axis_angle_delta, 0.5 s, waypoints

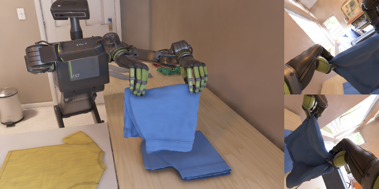R 675 40 1090, 46 -16 -87, 84 40 37, 2, tips 17 33 124, 22 51 126, 2 48 126, -13 47 122, -28 49 109. L 730 220 1082, 56 -18 -81, -77 24 -59, 3, tips 15 -32 124, 22 -50 125, 4 -50 127, -13 -48 122, -28 -49 109. Base. Camera 1350 -303 1423, -81 42 -41, 47 88 -2

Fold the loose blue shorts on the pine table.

right position: -5.5 -3.9 0.0; rotation: 0.64 0.74 -0.20 6.2; gripper: 0.0; thumb: 0.3 3.7 -1.8; index: -0.3 -2.3 -1.1; middle: 0.3 -1.1 -0.6; ring: 0.0 -0.1 0.0; little: 0.0 0.1 0.0
left position: -7.2 -3.0 1.0; rotation: 0.27 0.94 0.18 6.7; gripper: 0.0; thumb: 0.5 -3.7 -1.7; index: -0.4 2.1 -1.0; middle: 0.1 1.4 -0.8; ring: 0.0 0.1 0.0; little: 0.1 0.0 0.0
base: 0.0 -0.1 0.0
